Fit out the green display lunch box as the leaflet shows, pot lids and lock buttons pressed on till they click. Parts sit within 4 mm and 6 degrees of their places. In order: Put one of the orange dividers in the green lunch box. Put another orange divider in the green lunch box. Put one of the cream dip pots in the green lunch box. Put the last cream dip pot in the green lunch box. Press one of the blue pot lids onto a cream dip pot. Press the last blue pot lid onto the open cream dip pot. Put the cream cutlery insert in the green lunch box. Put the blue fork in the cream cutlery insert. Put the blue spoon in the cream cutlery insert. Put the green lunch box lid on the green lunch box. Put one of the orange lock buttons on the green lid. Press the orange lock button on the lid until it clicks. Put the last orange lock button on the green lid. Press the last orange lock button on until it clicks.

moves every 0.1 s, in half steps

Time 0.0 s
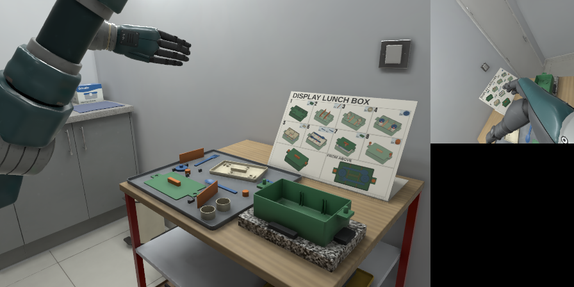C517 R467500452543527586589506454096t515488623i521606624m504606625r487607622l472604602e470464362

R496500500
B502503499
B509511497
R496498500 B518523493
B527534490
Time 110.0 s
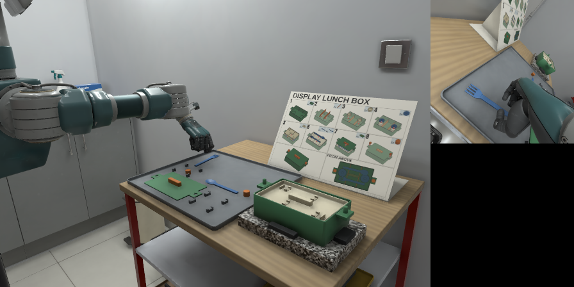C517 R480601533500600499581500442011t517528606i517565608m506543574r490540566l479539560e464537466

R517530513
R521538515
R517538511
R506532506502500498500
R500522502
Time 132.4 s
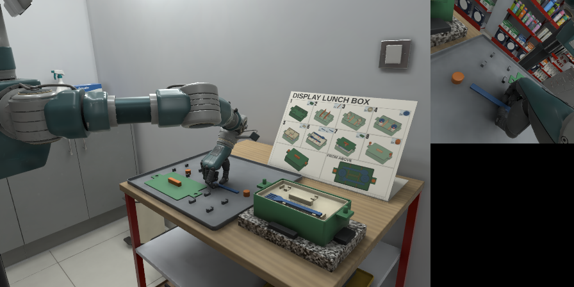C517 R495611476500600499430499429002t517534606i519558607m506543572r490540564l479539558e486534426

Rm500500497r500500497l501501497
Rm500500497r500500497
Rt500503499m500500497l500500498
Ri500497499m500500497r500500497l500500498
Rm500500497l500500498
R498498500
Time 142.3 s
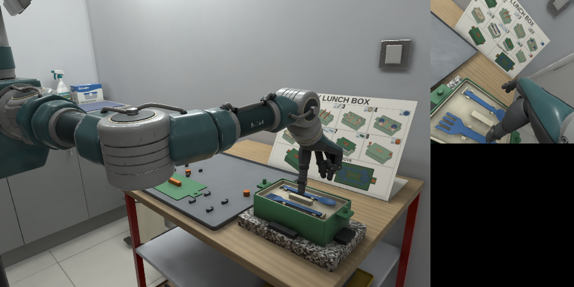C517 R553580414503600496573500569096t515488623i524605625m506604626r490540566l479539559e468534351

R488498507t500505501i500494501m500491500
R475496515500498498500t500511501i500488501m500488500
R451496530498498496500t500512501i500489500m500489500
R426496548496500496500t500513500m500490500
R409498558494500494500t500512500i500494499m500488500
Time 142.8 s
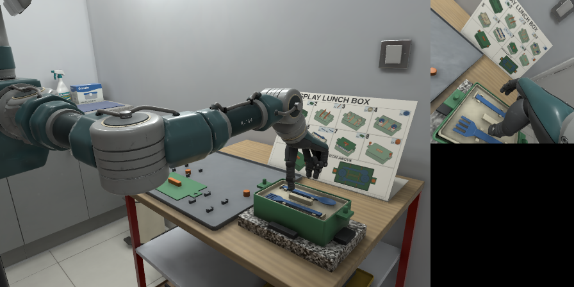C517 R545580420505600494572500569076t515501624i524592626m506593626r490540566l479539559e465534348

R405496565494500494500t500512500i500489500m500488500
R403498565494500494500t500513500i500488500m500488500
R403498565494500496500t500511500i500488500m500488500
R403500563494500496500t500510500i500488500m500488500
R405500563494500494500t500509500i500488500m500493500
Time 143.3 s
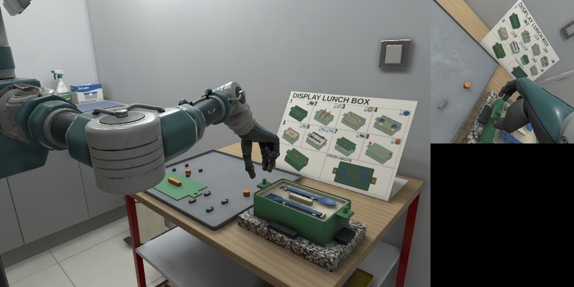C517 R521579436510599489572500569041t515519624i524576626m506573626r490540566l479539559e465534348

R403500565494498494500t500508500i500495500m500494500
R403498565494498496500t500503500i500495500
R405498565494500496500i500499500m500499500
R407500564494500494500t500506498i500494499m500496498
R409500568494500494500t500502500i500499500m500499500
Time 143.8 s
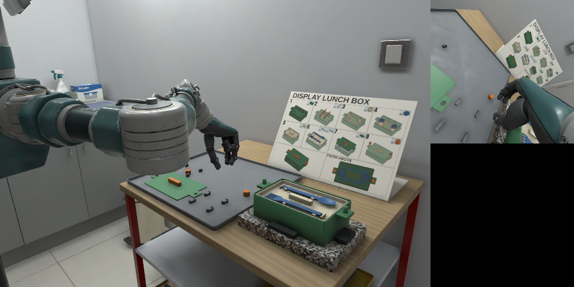C517 R498579452515597483572500569027t515525624i524567625m506568625r490540566l479539559e474532360

R411498572494500494500t500505499i500497499m500497499e549474596
R413498574494500494500t501510498i499495499m500495499r500500497l500500498e549466610
R413498574494500494500t500499500i500501500m500501500r500500501l500500501e542468626
R411506570494500496500r500500501l500500501e532480633
R409512564496500496500e522482631
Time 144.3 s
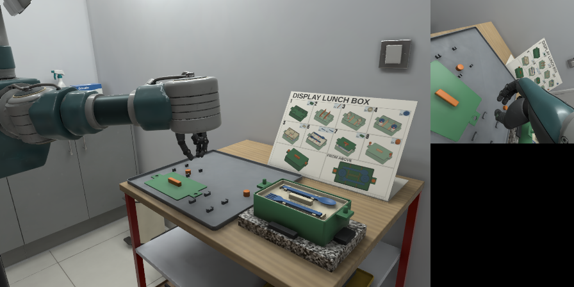C517 R476580471520596478572500569020t516530623i524565625m506566625r490540566l478539559e486525390

R412530550496498496500
R420552536496498496500
R435562521496500496500
R453552512
R470532505498500498500
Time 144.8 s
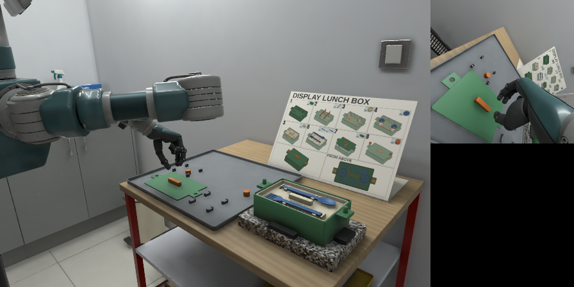C517 R459591479524594475572500570025t515527624i524567625m506567625r490540566l478539560e488528417

hold
hold
hold
R498500500
hold
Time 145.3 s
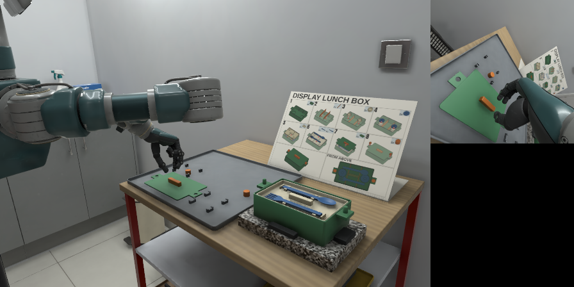C517 R457593480524594475572500570025t515527624i524567625m506567625r490540566l478539560e487529419

R498502500
hold
hold
hold
R498508500
R500520502
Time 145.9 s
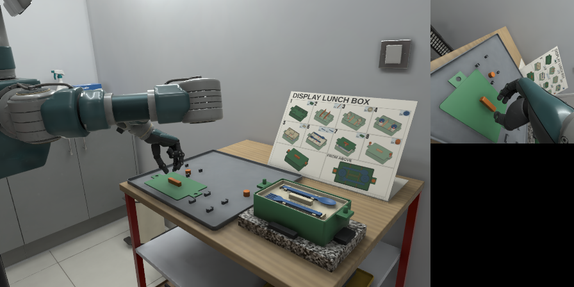C517 R458594480524594475572501570025t515527624i524567625m506567625r490540566l478539560e487530419

R504534506
R506542508e500514504
R502540504
R500532502
R498522500
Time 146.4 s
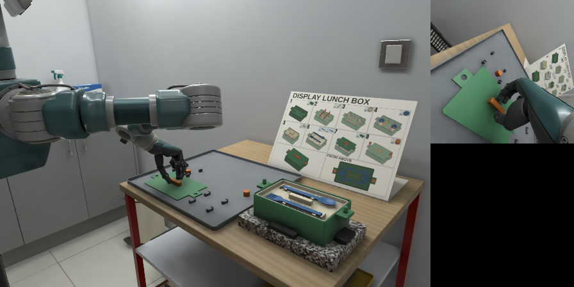C517 R459604481524594475572501570025t515527624i524567625m506567625r490540566l478539560e487534420

R498514500
hold
hold
Rt500502500i500499500m500498500
Rt500504500i500497500m500496500
Rm500496500
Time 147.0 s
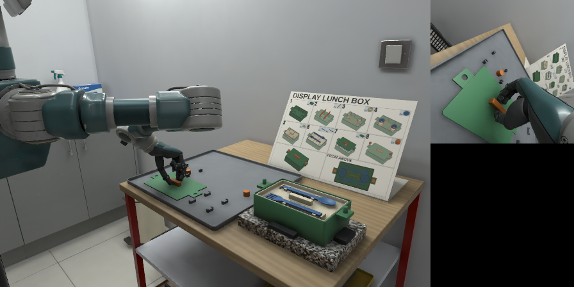C517 R459605481524594475572500570020t515530624i523564625m506564625r490540566l478539560e487535420

Rt500503500m500496500
Rt500498500i500497500m500496500
Rm500496500
Ri500497500m500495500
Ri501497500m500495500
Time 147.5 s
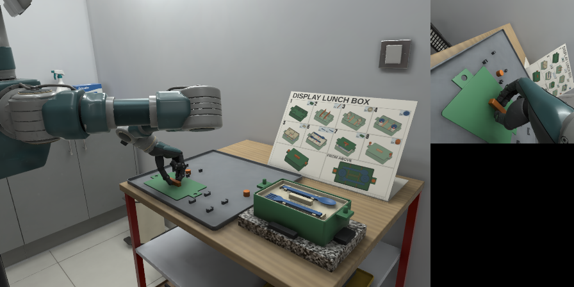C517 R459604481524594475572500570017t515528624i523562625m506558625r490540566l478539560e487535420

Ri501497500m500495500
Ri500497500m500495500
Ri500497500m500495500
Ri500497501m500501500
Rt500501500i500497500
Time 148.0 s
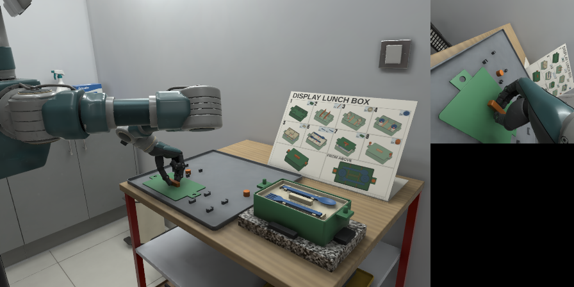C517 R459604481524594475572500570014t515526624i523557625m506554626r490540566l478539560e487535420

Ri500496500
Ri500495500
hold
Rt500504500i500499500m500499500
Rt501510498i499498498m500496498r500500499l501500499
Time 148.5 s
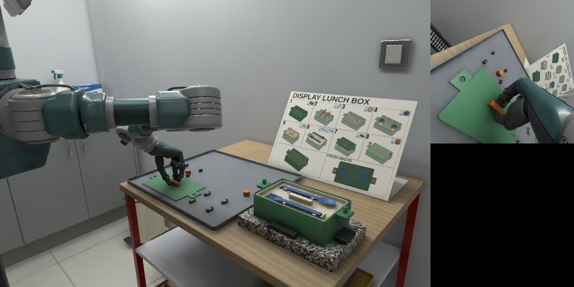C517 R459604481524594475572500570013t515526625i523553626m506555625r490540566l478539560e487535420

Rt501517496i499496497m500493497r500500497l501500497
Rt501520494i499493497m499493496
Rt501518495r500500497
Rm499493497r500500497l501500497
hold
Rr500500497
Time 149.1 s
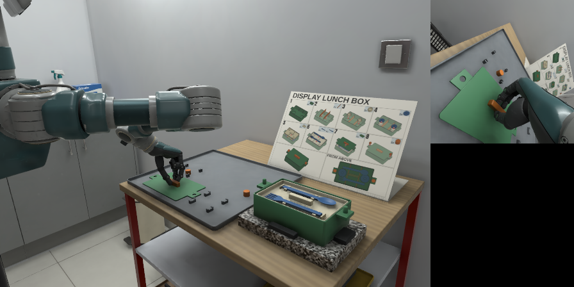C517 R459605481524594475572500570009t515529624i524552625m506553624r490540561l479539555e487535420

Rt501518495r500500497l500500498
hold
R498496498
R498486498r500501498l500501498
R502464498t501515496i498494498m500495497
R506440498t501512497i498495498r500501498
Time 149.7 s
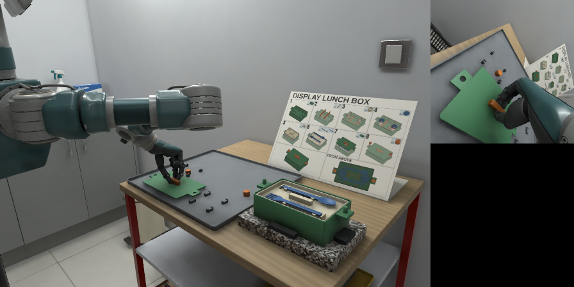C517 R459602481524594475572501570009t515529624i524553625m506553625r490541558l479540552e487533419

R512416495r500501499l500501499
R518404493t501514496i499493497e504448458
R527406487t501516495i499493497m500494497r499501499e503452444
R539422478500500500500t501518495i498492497m500493497r499501499l500501500e501462430
R558452463
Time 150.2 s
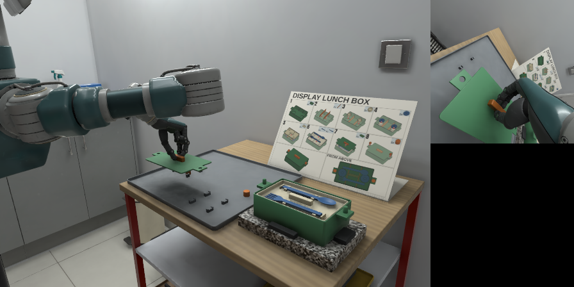C517 R466580478524594475572500570009t515529624i524553625m507554625r490542556l478541551e488523408

R572476451t501517495m499492496r500501499
R579492436
R577496430
R573498426
R571498425500502500500
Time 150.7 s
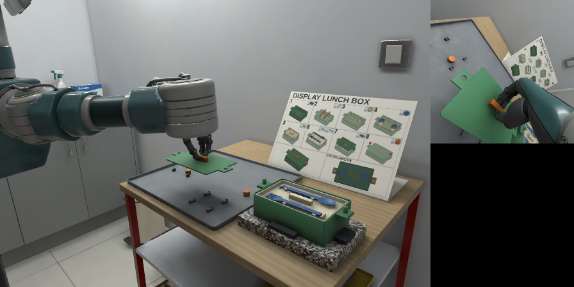C517 R485577462523594475572501570009t515530624i523554625m506554625r490543556l478542551e483527378

R575498426
R577498428
R579498432
R579498432
R581496434
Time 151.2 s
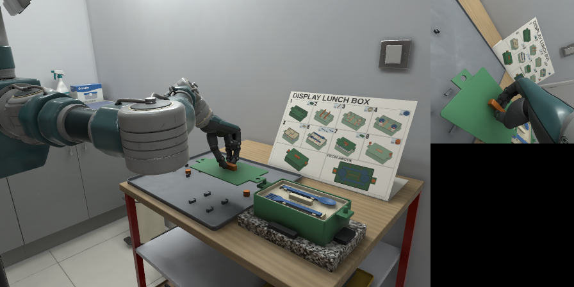C517 R506577444523594475572501569009t515530624i523554625m506554625r490543556l478542551e472532356

R581496434
R581498434500502498500e466516464
R581498434e471518471
R581496436
R581494436
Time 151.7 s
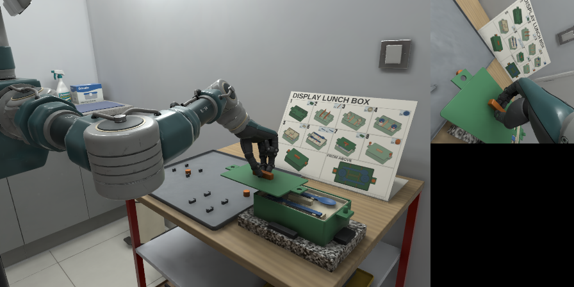C517 R527577427523594475573501569009t515530624i523554625m506554625r490543556l478542551e464535347

R579498434
R575498438
R560498451
R540496466
R517496483
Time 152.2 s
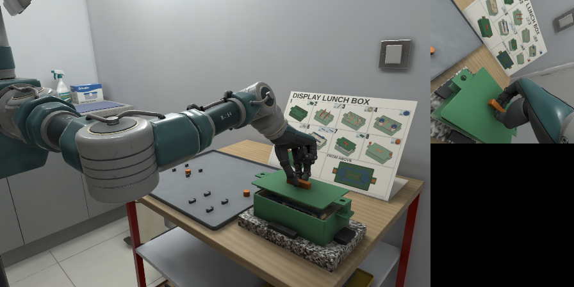C517 R545577413523594475573501569009t515530624i523554625m506554625r490543556l478542551e463535346

hold
hold
hold
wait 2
R496496500
hold
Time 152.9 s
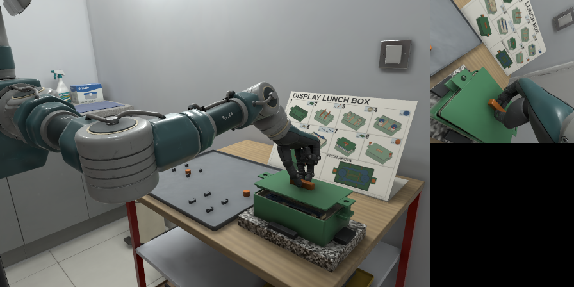C517 R545577413523594474573501569009t515530624i523554625m506554625r490543556l478542551e463535346

hold
hold
hold
R496502498502498500500
R496506498
R496510496504498498500
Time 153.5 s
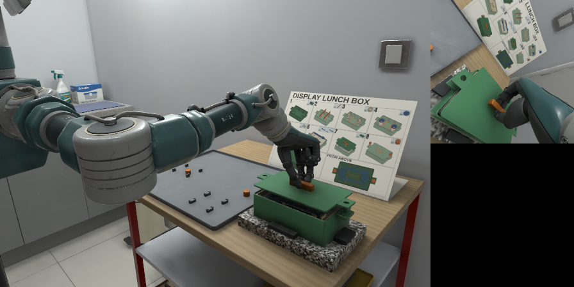C517 R545578412524594476572500569009t515530624i523554625m506554625r490543556l478542551e462535345

R496510498
R496510498
R496508500500498500500
R496506500
hold
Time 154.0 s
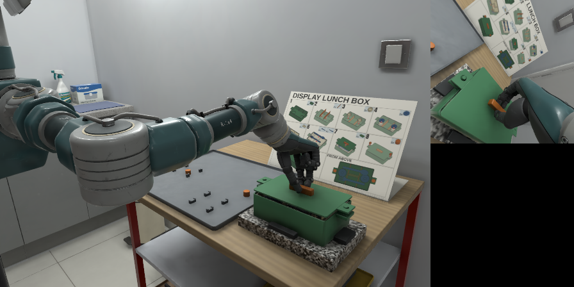C517 R545580412524594477571499570009t515530624i523554625m506554625r490543556l478542551e461536344

hold
hold
R498500500e500508502
R498502500
R498504500
R496508500
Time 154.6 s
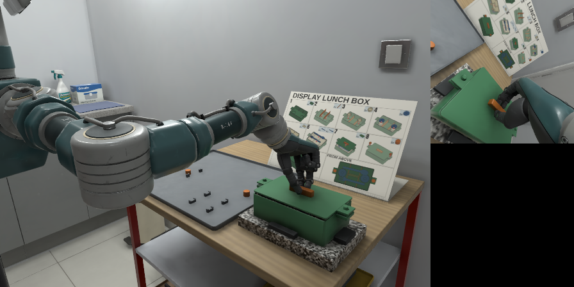C517 R545582412524594477571499570009t515530624i523554625m506554625r490543556l478542551e461537344

R496508500
R496506500
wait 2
R498502498t500508498i500496499m500495498
Rt501500500i501500500m500499500
Rt500499500i500501500m500501500
Rt500499500i499502500m500502500
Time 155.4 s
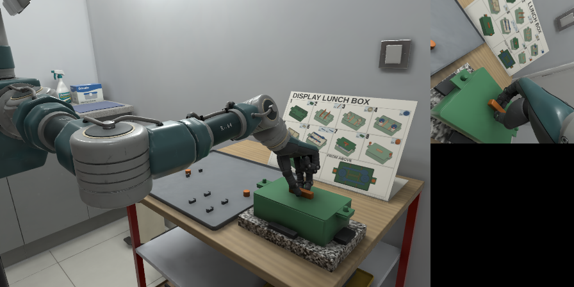C517 R545582412525594477571498570012t515528625i523554625m506555625r490543556l478542551e461537344

Rt500499500i500503500m500503500
Rt500498500i500504500m500503500
Rt500495499i500512500m500509500r500499504l501498502
Rt500497499i500514500l501498503
Rt500500499i501514500r500498507l501498506
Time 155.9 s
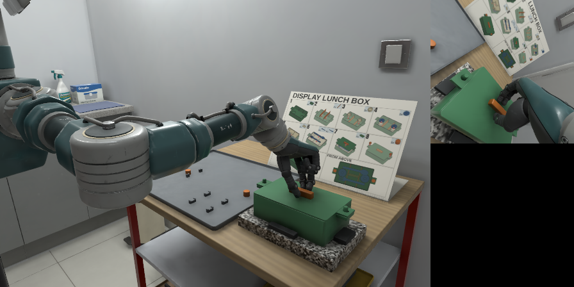C517 R545583412524594477571499570025t515524624i523564624m506564625r490542559l479540553e461537344

Rt500503500i501510500m500503500
R496494502t500504501i501506501r500500504
R496486502r500500502l500500502
R488476511502500500500i501499501r500500502l500500502
R475470527502500502500i500495500
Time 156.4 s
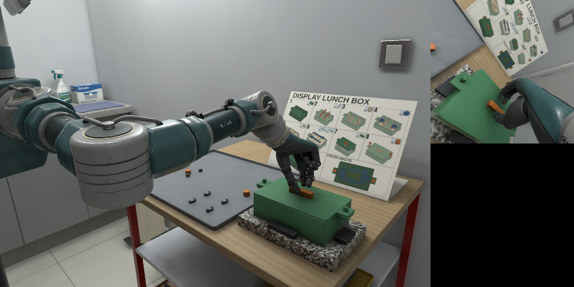C517 R544580413524594478571498570026t515528625i524571625m507565625r490541565l478539558e461537344

R454474548504500504500t500498499i500497500m500503500r500500502
R439484569504500506500t500498500
R428494580506500508500
R426498584506500508500t500499500
R426498582506500506500
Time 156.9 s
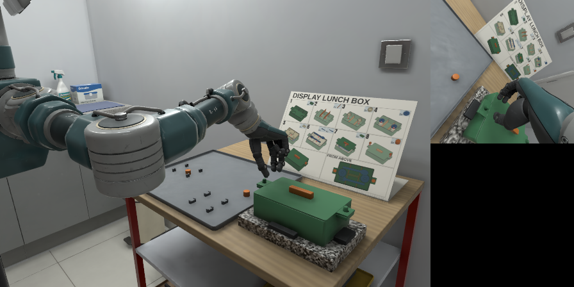C517 R528577432519597482572499570028t515526624i524568625m507568625r490541566l478539559e465535348

R426498584506500506500
R424498584506500508500
R424498584506500508500l500500501
R424498582506500508500
R426500582506500508500
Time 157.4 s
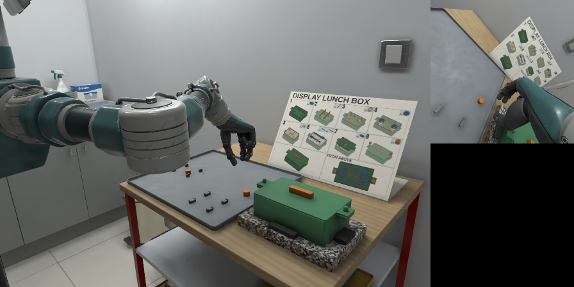C517 R509577453513598487572499570028t515526624i524568625m507568625r490541566l478539560e473531358

R426498582506500508500
R426498582506500508500e533478567
R424498582506500506500e533476568
R426498582506500506500e532478575
R424500582506500508500e528482583
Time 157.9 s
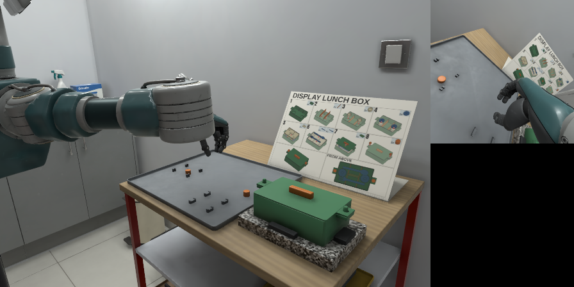C517 R491577474507599493572500569028t515526624i524568625m507568625r490541566l478539560e482526376

R426498582506500508500e524480587
R430508579506500506500e520486587
R433524573506502506500
R441550563506502506500
R449568555504500506500
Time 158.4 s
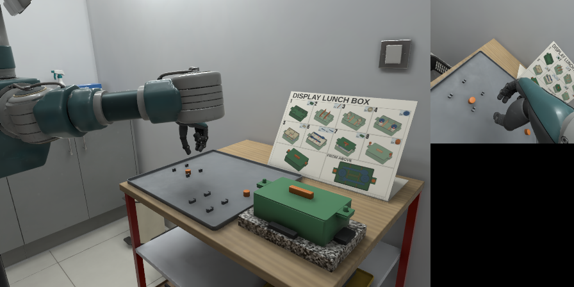C517 R475584493502600498573500569028t515526624i524568625m507568625r490541566l478539560e488524399

R458570544504498504500
R467554532
R481530519502500502500e499512526
R490512506e499500512
hold
